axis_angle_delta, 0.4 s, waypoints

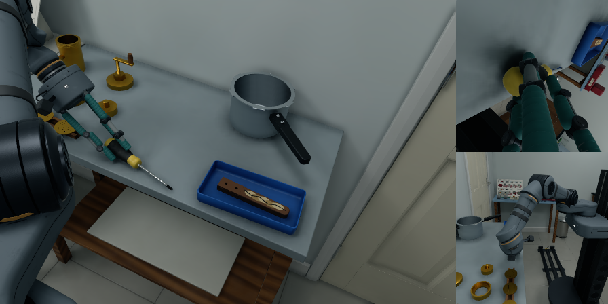R 507 172 27, -2 -73 -68, 86 -36 36, 38. Base. Camera 66 -242 592, 68 23 -69, 41 -91 10

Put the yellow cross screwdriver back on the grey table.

position: 0.2 -0.1 0.1; rotation: 0.99 -0.07 -0.13 1.5; gripper: 5.4
